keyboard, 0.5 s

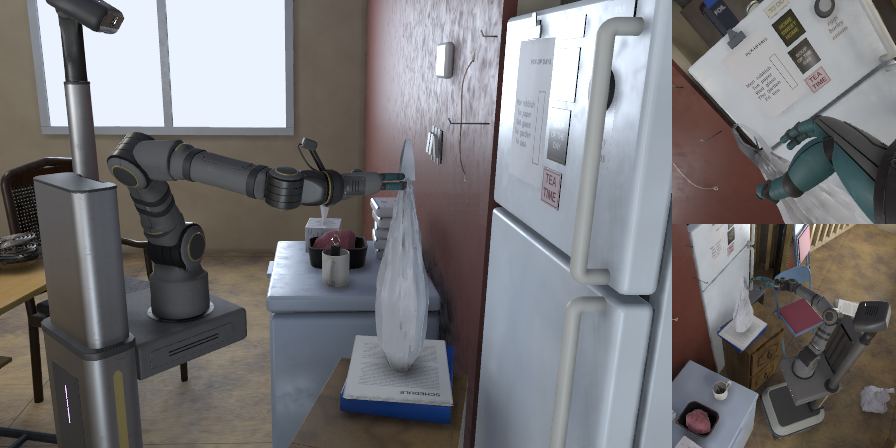R 93 206 1143, 46 7 88, 89 0 -46, 60, tips 12 3 105, 18 75 105, 3 76 105. Camera 1465, 0 25 97, 100 -1 0

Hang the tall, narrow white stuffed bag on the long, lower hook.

> d27 f10 w3 e2 x4 thumb 0 3 0 index 0 -2 0 middle 0 -3 0
